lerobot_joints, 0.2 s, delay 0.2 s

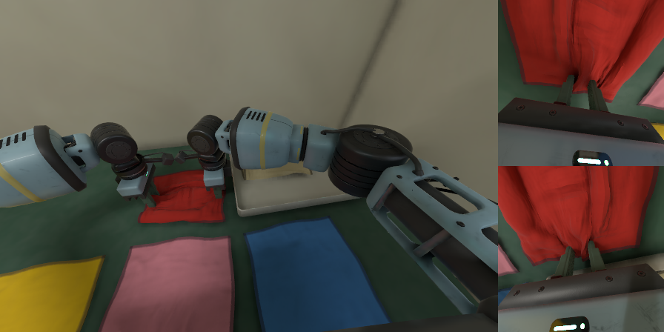R joints 118 -1 -94 68 88 -85 -24, 543 59 14, 0 1 -100, 100 5 0, 26. L joints 116 48 -91 100 86 -86 -34, 531 254 14, 0 0 -100, -100 -7 0, 27. Torso joints 339. Base. Head -5 45. Camera 216 -7 442, 70 -6 -71, -9 -100 0
{"right_j1.pos": 118.0, "right_j2.pos": -0.7, "right_j3.pos": -93.6, "right_j4.pos": 68.4, "right_j5.pos": 88.0, "right_j6.pos": -84.8, "right_j7.pos": -23.9, "right_grip.pos": 24, "left_j1.pos": 116.3, "left_j2.pos": 47.6, "left_j3.pos": -91.1, "left_j4.pos": 99.5, "left_j5.pos": 85.7, "left_j6.pos": -85.8, "left_j7.pos": -33.7, "left_grip.pos": 24, "t1.pos": 339.3, "forward.pos": 0.0, "left.pos": 0.0, "turn_left.pos": 0.0, "pan.pos": -5.1, "tilt.pos": 45.0}

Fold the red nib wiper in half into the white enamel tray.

{"right_j1.pos": 117.7, "right_j2.pos": -0.9, "right_j3.pos": -93.7, "right_j4.pos": 67.8, "right_j5.pos": 87.9, "right_j6.pos": -84.6, "right_j7.pos": -24.2, "right_grip.pos": 19, "left_j1.pos": 116.0, "left_j2.pos": 47.6, "left_j3.pos": -91.2, "left_j4.pos": 99.4, "left_j5.pos": 85.6, "left_j6.pos": -85.6, "left_j7.pos": -34.3, "left_grip.pos": 18, "t1.pos": 339.1, "forward.pos": 0.0, "left.pos": 0.0, "turn_left.pos": 0.0, "pan.pos": -5.1, "tilt.pos": 45.0}
